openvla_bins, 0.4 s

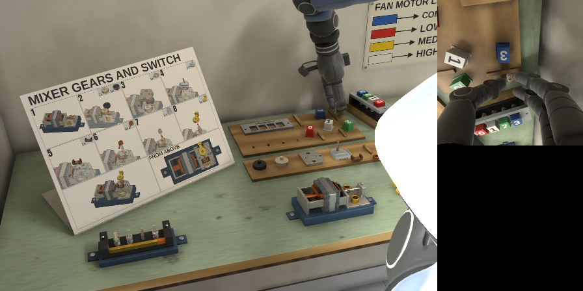R 337 -115 1420, 30 74 60, -4 -62 78, 13, tips 0 -19 177, 15 17 179, -15 17 178. Base. Camera 662, -5 -87 -50

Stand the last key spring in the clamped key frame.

128 129 128 128 128 128 5 128 133 128 128 123 128 128 124 128 128 128 128
